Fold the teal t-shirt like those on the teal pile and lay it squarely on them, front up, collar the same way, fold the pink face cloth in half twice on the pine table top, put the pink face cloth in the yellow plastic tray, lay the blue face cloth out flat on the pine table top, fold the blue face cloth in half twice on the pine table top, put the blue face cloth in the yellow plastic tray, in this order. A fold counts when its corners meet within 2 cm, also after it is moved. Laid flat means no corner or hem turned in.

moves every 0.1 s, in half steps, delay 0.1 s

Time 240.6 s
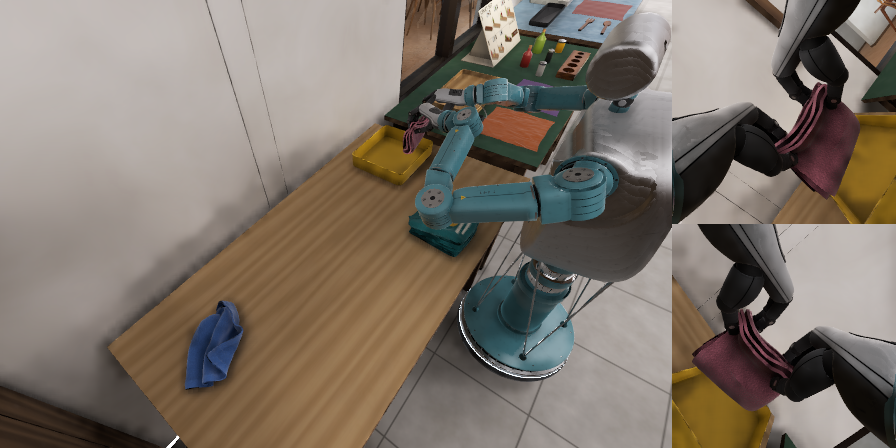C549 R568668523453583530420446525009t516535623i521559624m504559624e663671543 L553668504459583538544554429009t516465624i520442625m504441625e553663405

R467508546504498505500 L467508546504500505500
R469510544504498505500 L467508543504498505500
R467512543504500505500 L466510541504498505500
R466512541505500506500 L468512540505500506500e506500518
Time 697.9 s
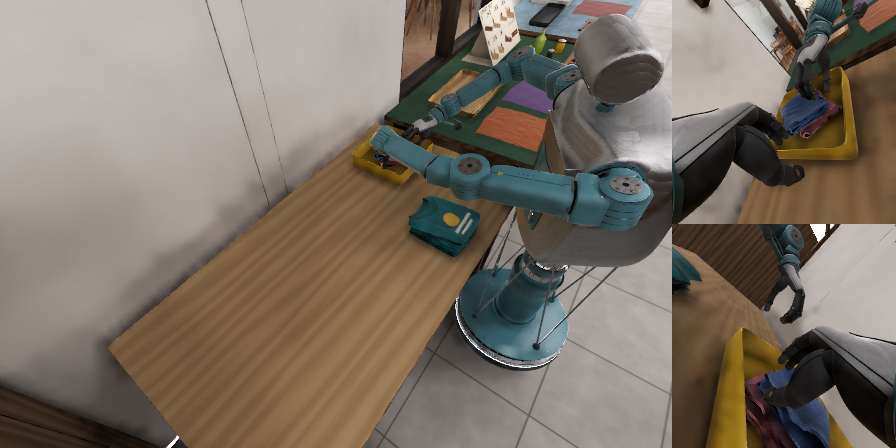C549 R559712535454586476424448460043t515518625i521576626m504576625e661653572 L529696499500599517499517401047t515484624i521422625m504422625e574649416

hold
hold
hold
R496504499
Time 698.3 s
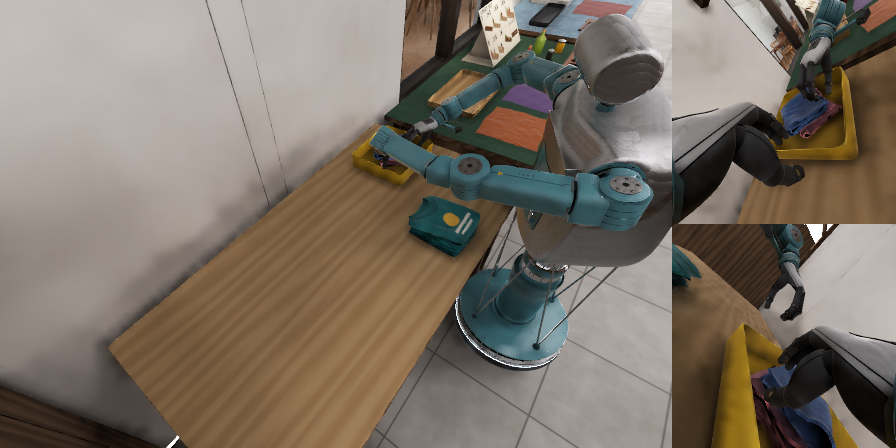C549 R559713536452585476425447461043t515518625i521576626m504576625e662655571 L529696499500599517499517401047t515484624i521422625m504422625e574649416

R489506498500502500500
R485506499
R487506499500502500500
R489502497500504500500
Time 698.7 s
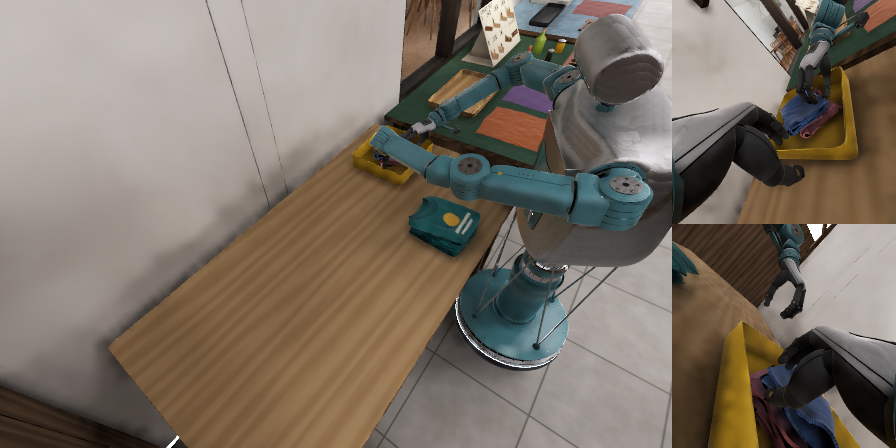C549 R557715536452585476424447462043t515518625i521576626m504576625e660656571 L529696499500599517499517401047t515484624i521422625m504422625e574649416

R491500496
R491500498500502500500
R491500498500502500500
R491500498500504500500
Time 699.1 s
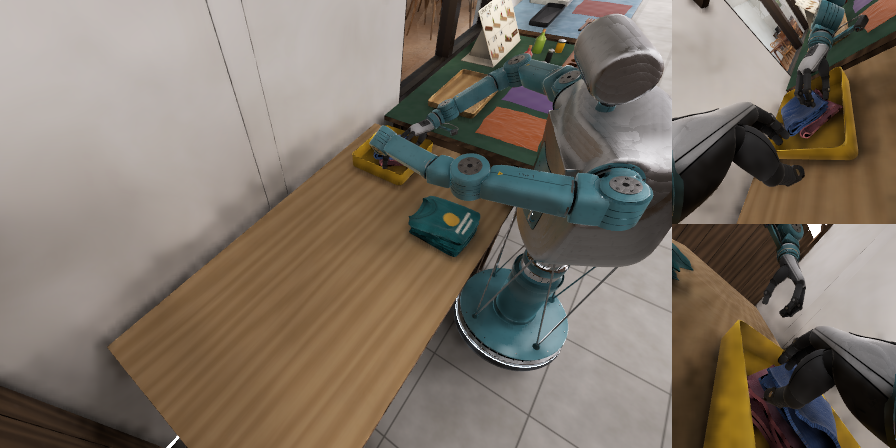C549 R555715535452585477424447464043t515518625i521576626m504576625e659657570 L529696499500599517499517401047t515484624i521422625m504422625e574649416

R493500496
R493500496500502500500
R493500498500502500500
R495500497500504500500
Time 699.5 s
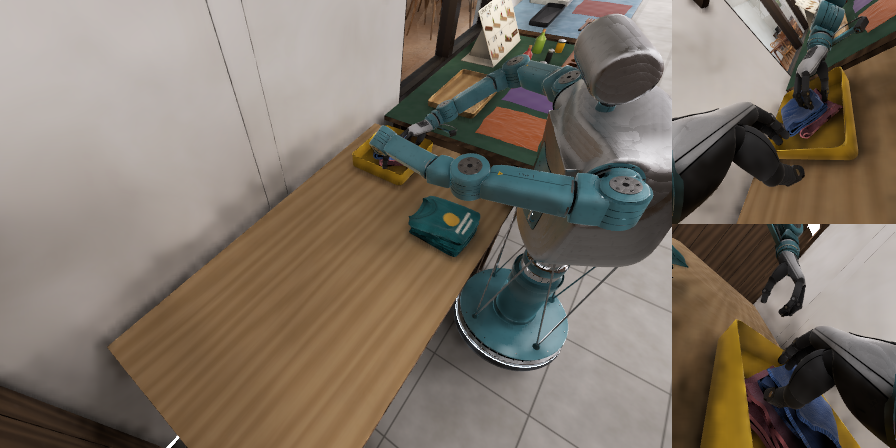C549 R553715534451585478423447465043t515518625i521576626m504576625e658658570 L529696499500599517499517401047t515484624i521422625m504422625e574649416

R497500497
R500500498500502500500
hold
hold
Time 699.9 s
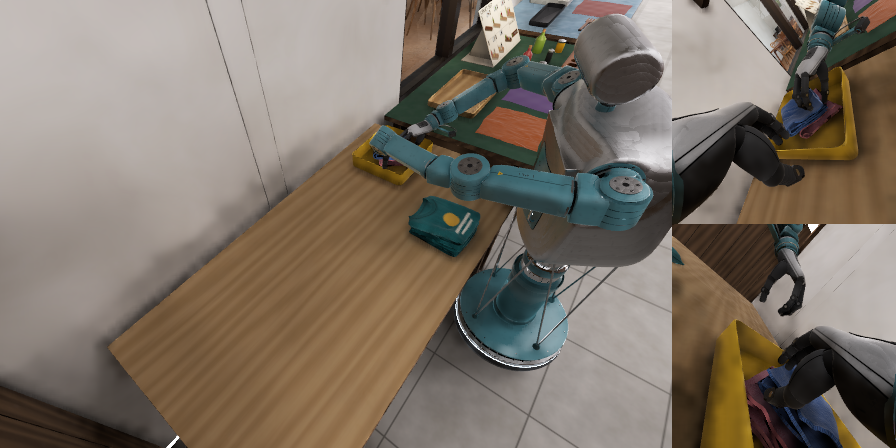C549 R553715534451585479422447467043t515518625i521576626m504576625e658659570 L529696499500599517499517401047t515484624i521422625m504422625e574649416

hold
R496498499
R494498499500502500500
R494498499
R493498498500502500500
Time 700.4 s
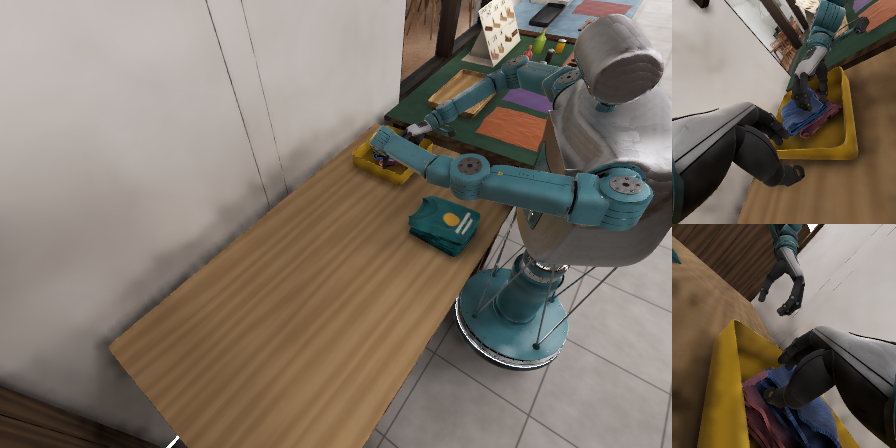C549 R552715534451585480422447467043t515518625i521576626m504576625e657659570 L529696499500599517499517401047t515484624i521422625m504422625e574649416

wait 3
R500500500
hold
hold
R504500501
R509500502
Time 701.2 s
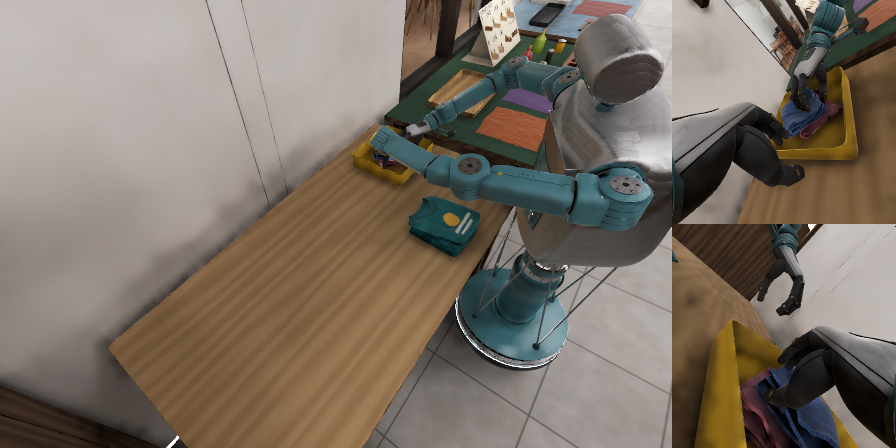C549 R551714534451585480422447468043t515518625i521576626m504576625e657659570 L529696499500599517499517401047t515484624i521422625m504422625e574649416

R511498502500498500500
R513498501
R513500503500498500500
R511500503
